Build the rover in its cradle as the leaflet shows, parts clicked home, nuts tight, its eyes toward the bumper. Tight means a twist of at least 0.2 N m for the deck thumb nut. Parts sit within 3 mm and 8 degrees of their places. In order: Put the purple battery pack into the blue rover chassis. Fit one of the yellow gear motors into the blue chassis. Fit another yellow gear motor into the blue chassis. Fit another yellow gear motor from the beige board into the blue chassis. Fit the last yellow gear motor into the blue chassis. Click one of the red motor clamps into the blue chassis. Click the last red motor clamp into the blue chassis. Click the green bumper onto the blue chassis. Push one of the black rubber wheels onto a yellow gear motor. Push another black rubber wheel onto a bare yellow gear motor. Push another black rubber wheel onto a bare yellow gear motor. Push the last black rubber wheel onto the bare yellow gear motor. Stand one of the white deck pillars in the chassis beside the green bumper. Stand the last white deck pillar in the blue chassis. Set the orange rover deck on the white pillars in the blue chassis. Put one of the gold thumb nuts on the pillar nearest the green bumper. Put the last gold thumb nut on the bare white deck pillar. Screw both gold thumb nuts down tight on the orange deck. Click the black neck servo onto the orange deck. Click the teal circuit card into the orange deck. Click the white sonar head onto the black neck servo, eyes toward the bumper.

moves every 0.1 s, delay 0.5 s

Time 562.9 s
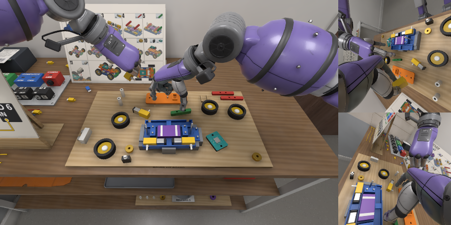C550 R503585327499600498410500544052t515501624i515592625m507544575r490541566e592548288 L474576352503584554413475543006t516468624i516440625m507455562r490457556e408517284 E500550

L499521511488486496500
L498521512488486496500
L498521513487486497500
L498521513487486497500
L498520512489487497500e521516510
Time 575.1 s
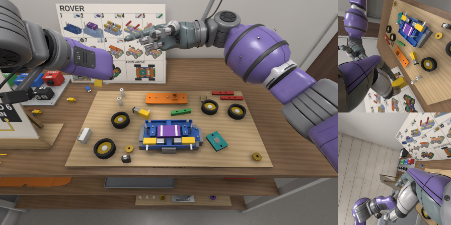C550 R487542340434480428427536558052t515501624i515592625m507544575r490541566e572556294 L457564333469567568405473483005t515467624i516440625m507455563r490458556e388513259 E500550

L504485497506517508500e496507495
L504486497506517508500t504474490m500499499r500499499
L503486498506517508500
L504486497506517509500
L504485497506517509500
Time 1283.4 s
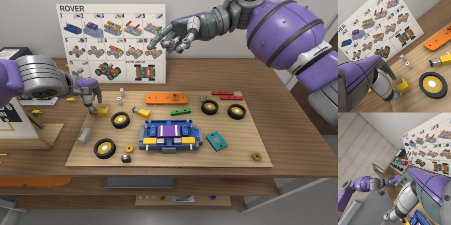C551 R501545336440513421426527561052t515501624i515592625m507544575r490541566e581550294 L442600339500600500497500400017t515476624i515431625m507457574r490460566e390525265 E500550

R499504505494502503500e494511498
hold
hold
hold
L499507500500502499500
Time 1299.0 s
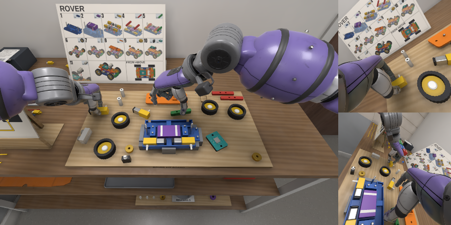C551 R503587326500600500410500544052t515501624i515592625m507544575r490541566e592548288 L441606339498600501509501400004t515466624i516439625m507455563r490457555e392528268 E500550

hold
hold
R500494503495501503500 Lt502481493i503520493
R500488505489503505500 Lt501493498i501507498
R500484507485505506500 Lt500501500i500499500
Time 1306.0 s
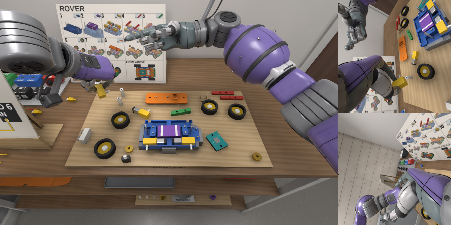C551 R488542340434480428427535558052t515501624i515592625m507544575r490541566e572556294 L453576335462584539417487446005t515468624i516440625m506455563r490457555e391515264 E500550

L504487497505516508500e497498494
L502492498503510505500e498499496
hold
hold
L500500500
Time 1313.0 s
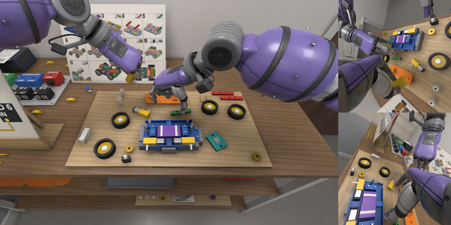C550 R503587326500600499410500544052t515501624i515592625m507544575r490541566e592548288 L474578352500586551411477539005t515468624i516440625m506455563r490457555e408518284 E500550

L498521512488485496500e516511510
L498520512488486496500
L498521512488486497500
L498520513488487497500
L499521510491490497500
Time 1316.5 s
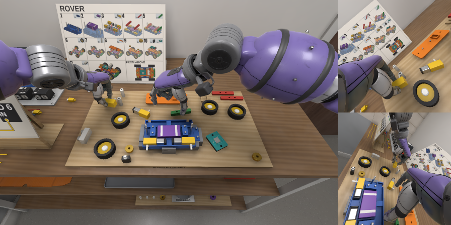C551 R503587326500600500410500544052t515501624i515592625m507544575r490541566e593548288 L448599342499600500485500401005t515468624i516440625m506455563r490457555e393522270 E500550

hold
hold
hold
hold
L500502500
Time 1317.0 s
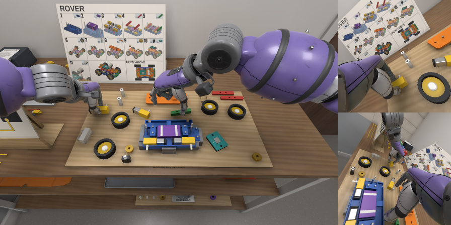C551 R503587326500600500410500544052t515501624i515592625m507544575r490541566e593548288 L441606339499600500508500400005t515468624i516440625m506455563r490457555e392527269 E500550

L501503500
L501504500499500500500
hold
hold
hold
R500494502495502502500 Lt503479492i503519492
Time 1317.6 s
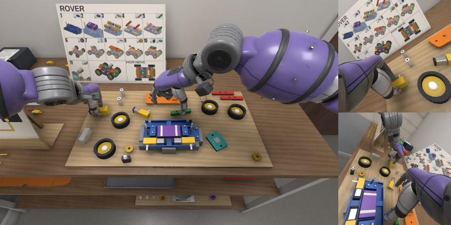C551 R503587326500600500410500544052t515501624i515592625m507544575r490541566e593548288 L442607340499600500508500400005t515468624i516440625m506455563r490457555e392527269 E500550

R500488505489503505500 Lt501493498i501507498
R500484507485504506500 Lt500501500i500499500
R501483508484505507500 Li500499500
R500482508484505507500 L500499500t500502500i500499500
R500481508483505508500 Lt500502500i500498500
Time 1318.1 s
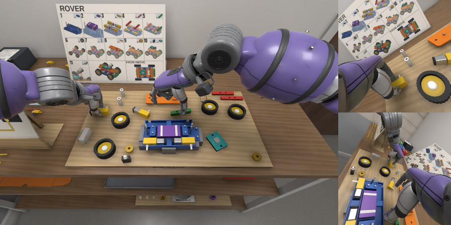C550 R503587326499600499410500544052t515501624i515592625m507544575r490541566e593548288 L442607340499600500508500400005t515468624i516440625m506455563r490457555e392527269 E500550

R500482507483505508500 L500498500t500505500i500495500m500500502r500501502
R500483506483505508500 L500497500t500505500i500495500m500499504r500501505e500494500
R501482506483505508500 L500493500t500503500m500501506r500503506
R501482506483505508500 L500490500m500503506r500502506
R501483505483504507500e494495504 L500490499500501499500m500501506r500501505
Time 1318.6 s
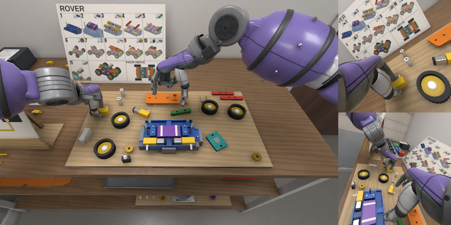C550 R502577329485594470415503552052t515501624i515592625m507544575r490541566e589547290 L442607340499600500508500400010t515471624i515437626m506455563r490457555e392527269 E500550

R500484505483504507500e494497503 L500491499t500501501i500499500m500500505r500500504
R500483505484505507500 L500491500m500500502
R500484505483505508500 L500492500t500501500m500500502
R501483505483505508500 L500495500r500500501
R501484505483505507500
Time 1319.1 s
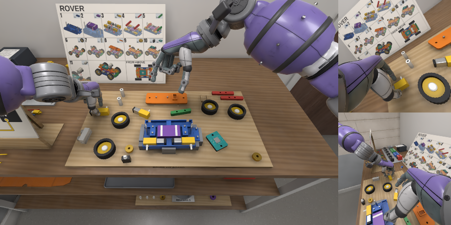C551 R502567331469578445418508557052t515501624i515592625m507544575r490541566e586546292 L442603339499600500508500400015t515475624i515432626m507457571r490460563e392525268 E500550

R500484505483505507500
R500484505483505507500
R500483504484505508500
R500483504484505508500
R500484504483505508500
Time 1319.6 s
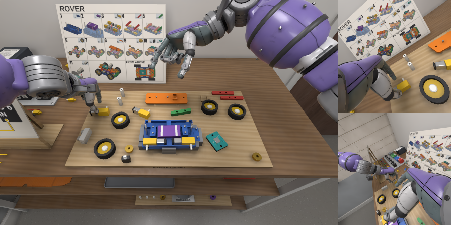C551 R502558333456555430422515561052t515501624i515592625m507544575r490541566e583547293 L442600339500600500507500400017t515476624i516431626m507457574r490460566e391524267 E500550

R500485504483505507500
R500484503483505508500
R500485503483505508500e503504498
R500488505483505508500
R499492506484505507500
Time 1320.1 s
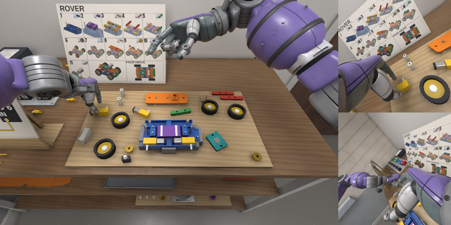C550 R501547335442523421425524562052t515501624i515592625m507544575r490541566e580549294 L442600339500600500507500400017t515476624i516431626m507457574r490460566e391524267 E500550

R498499507486504506500
R498503507489503505500e492515498
R499504505493502503500
hold
hold
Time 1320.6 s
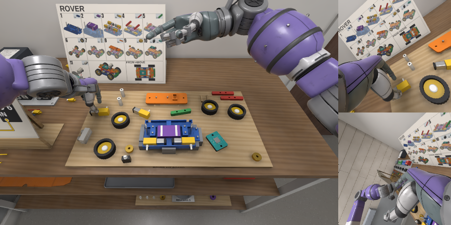C550 R501540337435494424427532560052t515501624i515592625m507544575r490541566e581551293 L442600339500600500507500400017t515476624i516431626m507457574r490460566e391524267 E500550

hold
L500507500
L500514500500499500500t500498500i500503500
L500517500t500496500i500506500
L500515500t500496500
L500509500t500496500i500506500
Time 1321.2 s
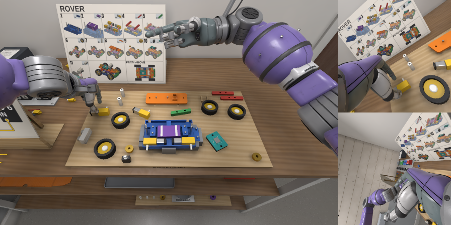C550 R500540340433480429427536558052t515501624i515592625m507544575r490541566e579556292 L442601339500600500507500400017t515476624i515431626m507457574r490460566e391524268 E500550

Lt500496500i500506500
L500500500t500496500i500506500
Lt500499500i500503499
Lt501491497i502511496m500500499r500500499
Lt502480493i504521491m500500497r500500497
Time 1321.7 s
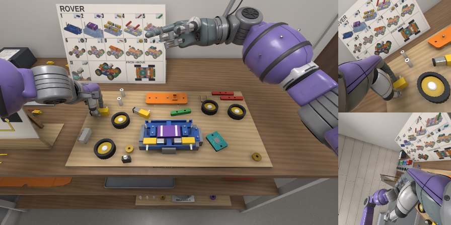C551 R500540340433480429427536558052t515501624i515592625m507544575r490541566e579556292 L442607339500600499508499400011t515472624i516436626m507457574r490460566e392527269 E500550

R497500501 L500499500t503472489i505527488
R485501502 L502490500500503501500m500500497r500500497
R473503504 L503480499500507503500m500500497r500500497
R469506501 L505479498500512505500m500500497
R474507497 L507483498499516507500m500500497r500500497
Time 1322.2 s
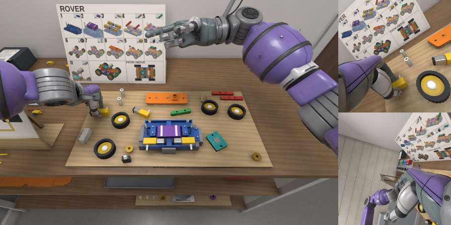C551 R500540340433480428427536558052t515501624i515592625m507544575r490541566e579556292 L442607339500600500508500400007t515471624i516440625m507457574r490460566e392527269 E500550

R485505497500500500500 L509485497499518509500e501494501
L509485497499518509500m500500497r500499497
R500500500 L509486497499518508500
L509485498499518508500
L509486497500518508500m500500497r500499498
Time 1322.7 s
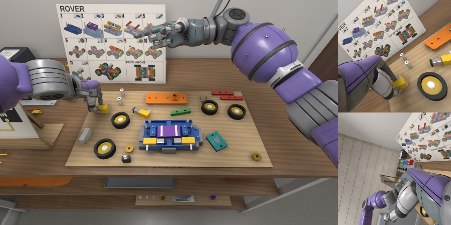C551 R490542340433480428427536558052t515501624i515592625m507544575r490541566e572557294 L443601339495600500496500400005t515469624i516441625m507456569r490460561e392523268 E500550

L508486497500518509500
L507485496501518509500
L507485496502518509500t504474490m500499499r500499499
L507485496504517508500
L506485497505517508500
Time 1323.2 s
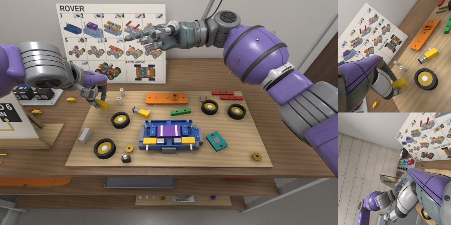C550 R487542340433480428427535558052t515501624i515592625m507544575r490541566e571557294 L447593338481598502467496406005t515469624i516441625m507456566r490459558e393520268 E500550

L506485496506517508500e497500495
L505486496506517508500
L505486496506517508500
L505485497506517508500
L505486496506517508500
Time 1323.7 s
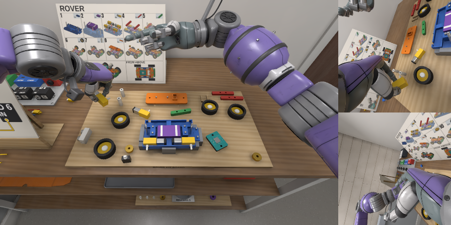C551 R487542340433480428427535558052t515501624i515592625m507544575r490541566e571558294 L450585336467593516438491422006t515469624i516441625m507455563r490457556e393515267 E500550

L505486496506517508500
L505486496506516508500e496502494
L505485497506517508500
L504486497506517508500
L504485497506517509500
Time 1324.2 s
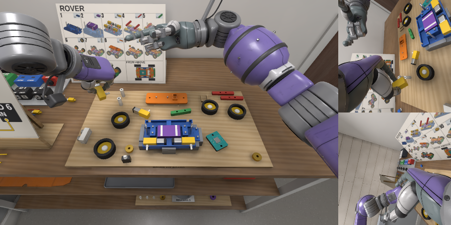C551 R487542340433480428427535558052t515501624i515592625m507544575r490541566e571557294 L453577335462585537418488444006t516469624i516441625m507455563r490457556e391514264 E500550

L505486496506517509500e496501494
L504487497506516508500e496503494
L502492498504510505500e497503496
hold
hold
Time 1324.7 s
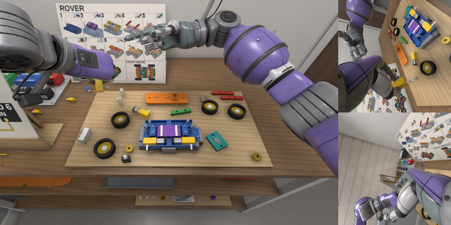C551 R487542340433480428427535558052t515501624i515592625m507544575r490541566e571557294 L455569334464575556408481467006t516469624i516441625m507455563r490457556e389514261 E500550

hold
L502494499502507503500
L503488497504514506500
L504485497506517508500
L504485497506517508500e497504495
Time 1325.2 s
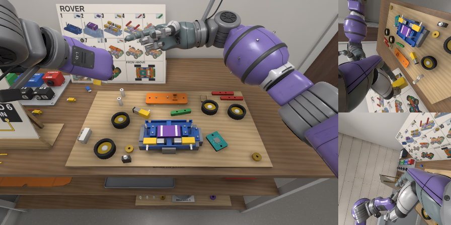C550 R487543340433480428427535558052t515501624i515592625m507544575r490541566e571558294 L457564333470566569405472485006t516469624i516441625m507455563r490457556e388515259 E500550

L504485497506517508500e497504495
L503487497506517508500e497501494
L503486498506517509500e498497495
L503485498506517509500
L503486498506517508500
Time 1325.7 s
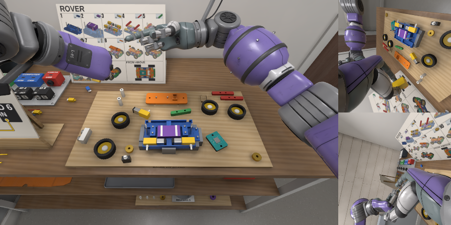C550 R487543340433480428427535558052t515501624i515592625m507544575r490541566e571558294 L459559333478559578407464501006t516469624i516441625m507455563r490457556e386515256 E500550

L503485498506517508500e498504498
L503486498506517508500e499503499
L503486498506517508500
L503485498507517509500
L503485498507517509500
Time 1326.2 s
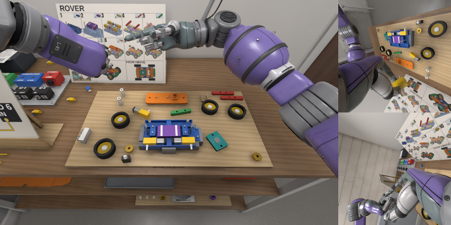C551 R487542340433480428427535558052t515501624i515592625m507544575r490541566e571557294 L461551331496548588417449523006t516469624i516441625m507455563r490457556e385514254 E500550

L503485499506517508500
L503485499506517508500
L504487499506517508500
L505488499507518508500
L506492498508517508500
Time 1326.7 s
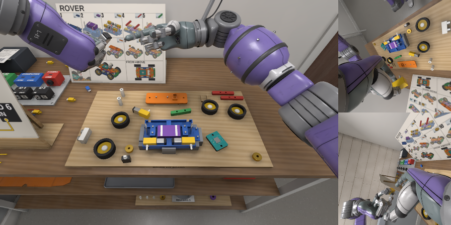C551 R487542340433480428427535558052t515501624i515592625m507544575r490541566e571557294 L464543330517538591436434540006t516469624i516441625m507455563r490457556e385514253 E500550

L506497498509516507500
L508503497509516505500e499501499
L509506497510517504500
L510508497510517504500
L510509498510515504500
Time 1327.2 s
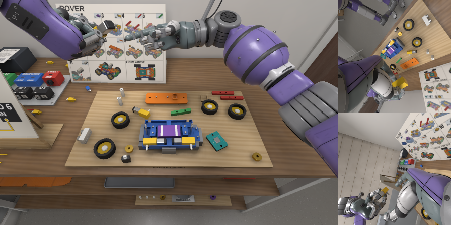C550 R487542340433480428427535558052t515501624i515592625m507544575r490541566e571557294 L466536330538533587458423548006t516469624i516441625m507455563r490457556e386513254 E500550

L513508505507510502500t505473490
L515507511503505501500
L511504509501502500500
hold
hold
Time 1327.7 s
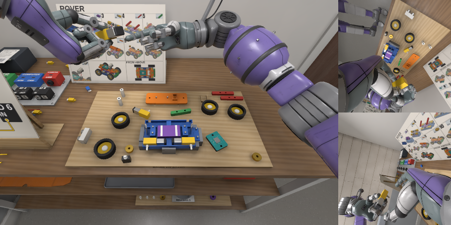C550 R487543340433480428427535558052t515501624i515592625m507544575r490541566e571558294 L472538328562523575482411542006t516469624i516441625m507455563r490457556e385516255 E500550

hold
R504496497505498498500 Lt502474489i505527487
R507493494511497495500
R509494493515496493500 L500500500
R508499494517495493500
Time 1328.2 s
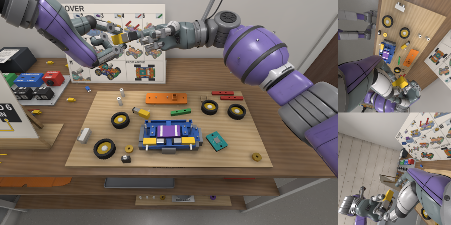C551 R487543340433480428427535558052t515501624i515592625m507544575r490541566e571558294 L477540331567520572486409538005t518468624i516441626m507455563r490457556e387516259 E500550

R506506495517495493500
R505511495518495492500e504489503 L500500501
R505514496517495492500e505489502 L499495506496496499500t501474490
R504514496517495492500 L499491511492491498500
R503515496517495492500 L499491515489488497500
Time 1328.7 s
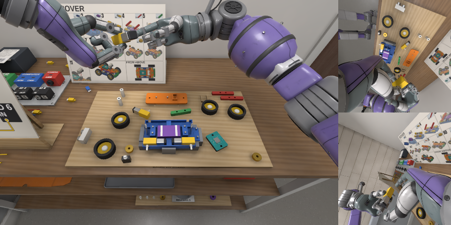C550 R490541337436497423427531560052t515501624i515592625m507544575r490541566e573553295 L477540331567520572486409538005t518468624i516441625m507455563r490457556e387516259 E500550

R503516496517495492500 L499495515488487497500e511487512
R504516496518495492500 L499502514487486496500
R504516495518495492500 L500510511487485496500
R503516495517495492500 L500517509487485496500
R503516495517495493500 L500519508487486496500
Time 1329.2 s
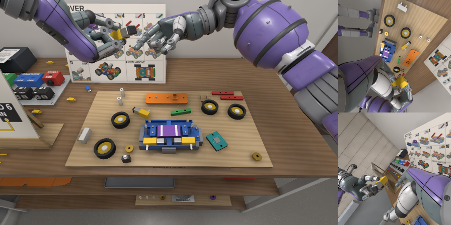C550 R493548335445529422425522562052t515501624i515592625m507544575r490541566e575548296 L476538334561524575481412543005t517468624i516441625m507455563r490457556e390513262 E500550

R503516495517495493500 L500521507487486496500
R503516495517495492500 L500521507487486496500t500474489
R503516494517495492500 L500522508487486496500e508498509
R503516494517495492500 L500521508487486496500e509498510
R503517494517495492500 L501521508487486497500
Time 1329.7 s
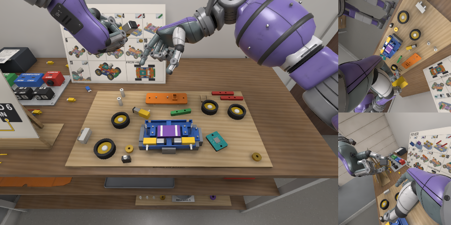C550 R495558333456557430422514561052t515501624i515592625m507544575r490541566e578547295 L475542340545537581464424554005t517468624i516441625m507455563r490457556e393511266 E500550

R504517495517495492500 L501521508487486497500
R504518494517495492500 L500521508488486496500
R504517493517495493500e512498495 L499522508487486496500
R504517492517495493500 L500522509487486496500
R505517492517495492500 L500521509487486496500
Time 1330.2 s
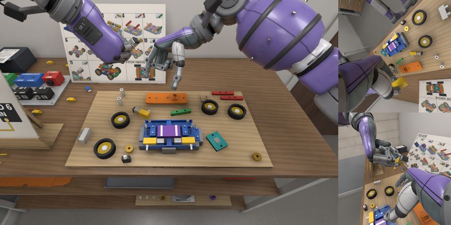C551 R497567331472581448418507557052t515501624i515592625m507544575r490541566e583547293 L475553344528554580444441559005t515468624i516441625m507455563r490457556e397511271 E500550

R505517492517495492500 L500521509488486496500e510505511
R504517493516495493500 L499521509488487496500e510504510
R503518494513496494500 L500521509487486496500
R502519496508498496500 L500522509487486496500
R501512498504499498500 L499521509488486497500
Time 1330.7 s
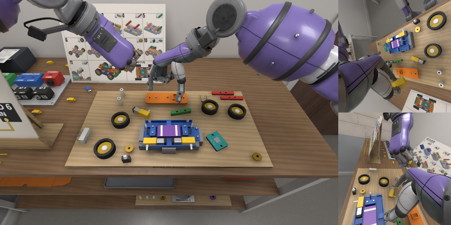C551 R500577328489597478413501550052t515501624i515592625m507544575r490541566e589547290 L474566348511572568425461553005t515468624i516441625m507455563r490457556e403514279 E500550

L499522509488486497500
L499522510487486496500
L499522510487486496500
L499521511487486496500
L499521511488486496500e515513511
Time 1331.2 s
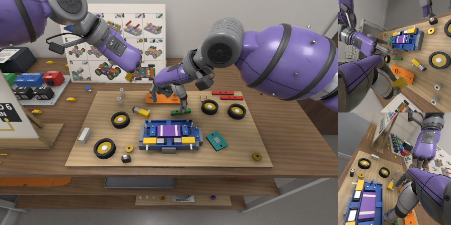C550 R503586326500600499410500544052t515501624i515592625m507544575r490541566e592548288 L474577352503585553412477541005t515468624i516441625m507455563r490457556e407517283 E500550

L498521512488486496500e517514512
L498520512488486496500e517514510
L498521513488486496500t503474490
L498520512488487497500
L498522510491490498500
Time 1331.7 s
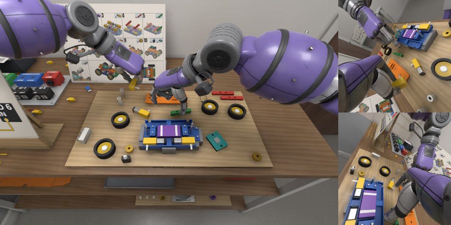C551 R503587326500600500410500544052t515501624i515592625m507544575r490541566e592549288 L473590357498596529402492519005t515468624i516441625m507455563r490457556e415526290 E500550

L499520507494493498500
L500514503
hold
hold
hold
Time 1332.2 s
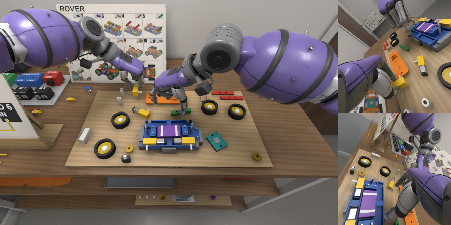C550 R503587326500600500410500544052t515501624i515592625m507544575r490541566e592549288 L472600362500600508400500497005t515468624i516441625m507455563r490457556e424533294 E500550

L501489498500497501500
L504478496500492500500
L507474493500486500500
L508480490500483500500
L506483488500481499500
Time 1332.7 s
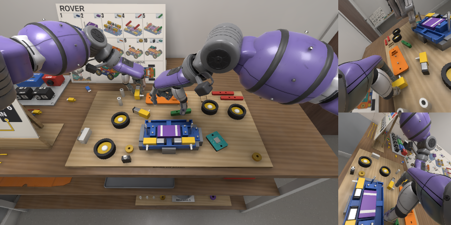C550 R503587326500600500410500544052t515501624i515592625m507544575r490541566e592549288 L472606363501600503400502491005t515468624i516441625m507455563r490457556e428538296 E500550

L501486487500480499500
L495490487500480499500e482471487
L489493486500480499500e484473486
L484495485500480499500t504474490e482479484
L482497485500480499500e482483483
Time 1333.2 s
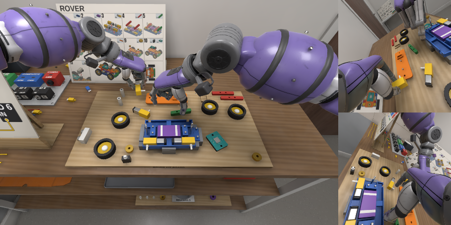C550 R503587326500600500410500544052t515501624i515592625m507544575r490541566e592549288 L475596360500600503404501471005t515468624i516441625m507455563r490457556e417527291 E500550

L481499485499480499500e484485483
L481498486499480500500e486487484
L480500486499480500500e484495484
L481501487500480500500e481504483
L480505490500479500500e479517484
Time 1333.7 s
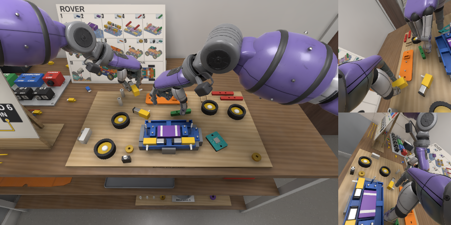C550 R503588326500600500410500544052t515501624i515592625m507544575r490541566e592549288 L470592353500600504421503439005t515468624i516441625m507455563r490457556e408515283 E500550

L480508492500479500500e480523485
L479509494500479500500e483524487
L479512494500480500500e487520489
L480512495500480500500e492511493
L480514494500480500500
